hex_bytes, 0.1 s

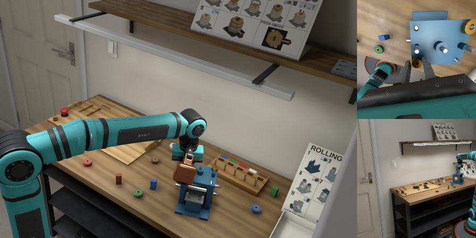R 101 848 974, 0 100 0, 100 0 -2, 30. Base. Camera 1014, 5 53 85, 100 -9 0

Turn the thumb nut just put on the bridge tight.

80080080D80980154FA53800800800
